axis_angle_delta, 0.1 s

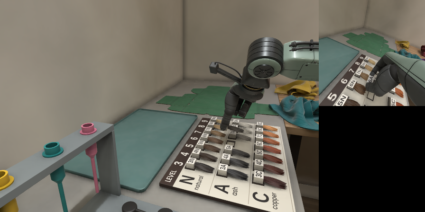R 284 303 875, 9 29 -95, 96 -29 1, 11, tips 19 35 148, 21 77 150, 8 54 75, -13 51 67. Base. Camera -369 423 1149, 94 12 -32, 12 -99 -3

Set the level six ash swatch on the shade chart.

position: -2.2 -1.6 -1.3; rotation: -0.25 0.92 0.29 0.4; gripper: 0.0; thumb: 0.2 1.5 -0.4; index: 0.2 -1.5 -0.4; middle: 0.0 0.0 0.0; ring: 0.0 0.0 0.0
base: 0.0 0.0 0.0
